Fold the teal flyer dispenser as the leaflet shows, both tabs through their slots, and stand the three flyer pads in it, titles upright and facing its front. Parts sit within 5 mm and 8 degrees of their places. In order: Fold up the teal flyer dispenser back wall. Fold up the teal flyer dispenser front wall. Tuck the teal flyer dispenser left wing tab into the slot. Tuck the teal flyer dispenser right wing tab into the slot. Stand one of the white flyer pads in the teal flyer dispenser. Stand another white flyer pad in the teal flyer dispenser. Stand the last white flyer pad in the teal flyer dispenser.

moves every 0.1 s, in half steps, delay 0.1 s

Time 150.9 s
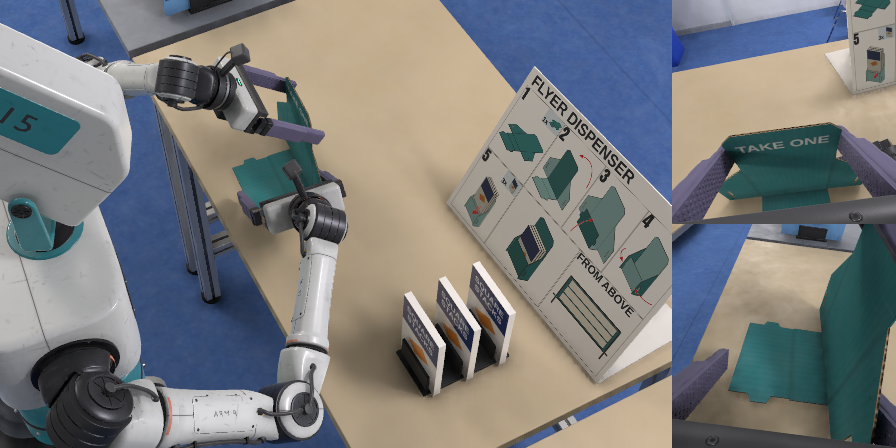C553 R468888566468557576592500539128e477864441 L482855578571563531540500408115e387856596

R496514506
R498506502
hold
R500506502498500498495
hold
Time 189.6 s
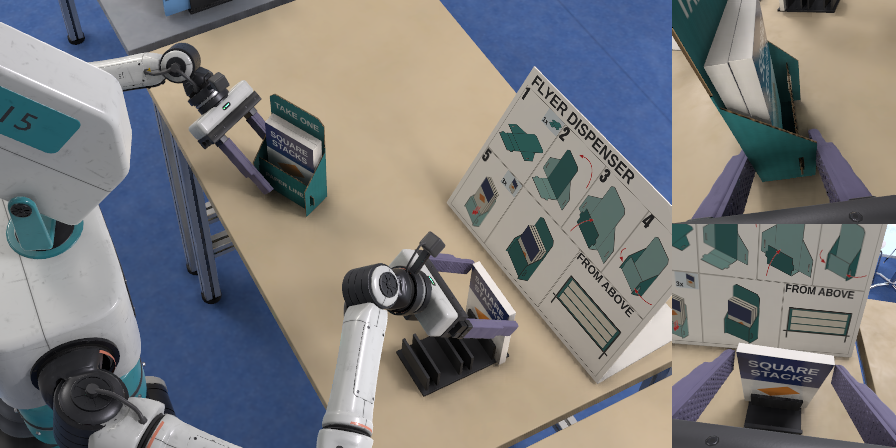C553 R554860487569563535545500411104e490831392 L470888569563562453440500420058e354860594

hold
R500500500500500500493
R500500500500500500504
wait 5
R500480502
R500460502
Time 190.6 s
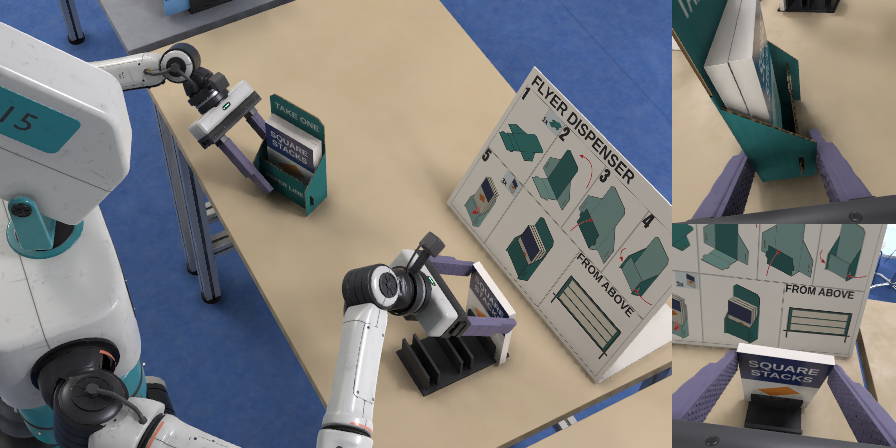C553 R554860487569563535545500411104e490831392 L470888569563562453440500420058e354860594

R500440502
R496430502
R483430513500496500500
R468440528500494500500
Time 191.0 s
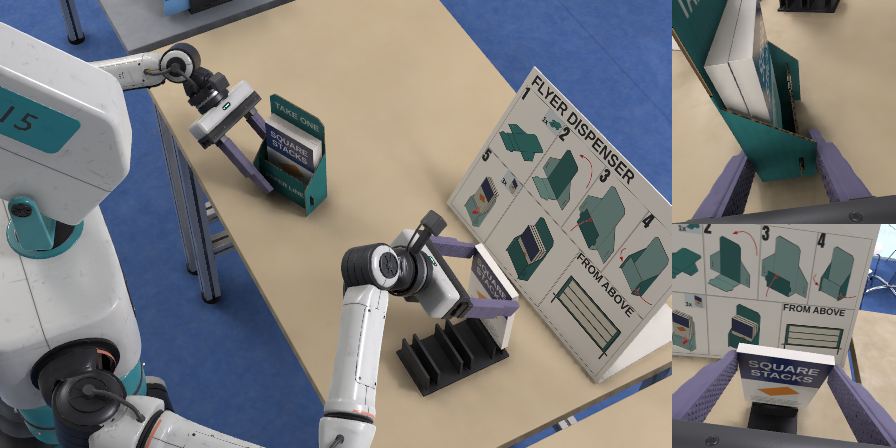C553 R553846488569563535545500411104e491826394 L470888569563562453440500420058e354860594

R449460548500492498500
R430478561500488498500e511482535
R423490566500488500500
R423492566500486500500
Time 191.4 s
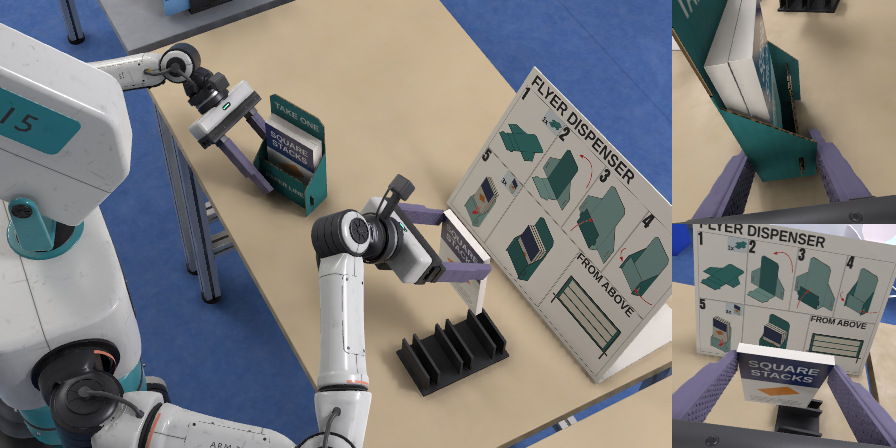C553 R540838499567563540552500414104e493821400 L470888569563562453440500420058e354860594

R423492568500486500500
R423494566500486500500
R423494566500486500500
R423492566502486500500
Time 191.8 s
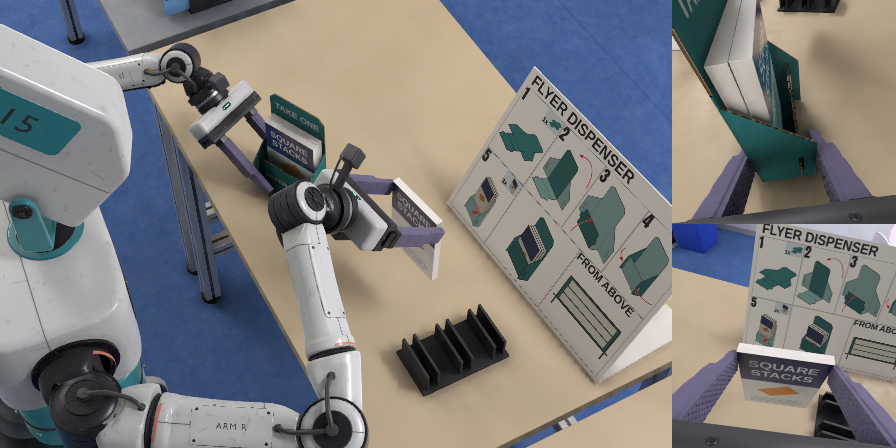C553 R523837513562563547560499420104e495820411 L470888569563562453440500420058e354860594

R421492568502486500500
R421492566500488500500
R421492566500486502500
R423492566500486502500e491480563
